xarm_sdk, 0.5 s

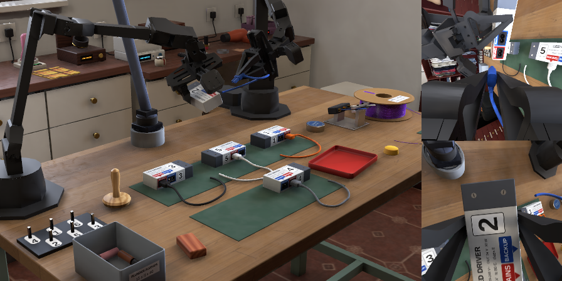R 193 15 177, -25 44 -86, 32 88 35, 55. L 285 83 237, -7 -89 -45, 6 44 -89, 11. Camera 1223 -1093 606, -62 70 -35, 75 67 0
right.set_servo_cartesian([192.9, 14.5, 176.8, 157.9, -21.3, 168.2])
right.set_gripper_position(709)
left.set_servo_cartesian([284.7, 83.2, 237.4, -116.5, 1.6, 175.1])
left.set_gripper_position(146)

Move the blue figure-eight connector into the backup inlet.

right.set_servo_cartesian([192.7, 13.5, 174.9, 158.5, -21.4, 167.9])
right.set_gripper_position(576)
left.set_servo_cartesian([283.3, 84.2, 238.5, -115.8, 1.6, 174.4])
left.set_gripper_position(17)
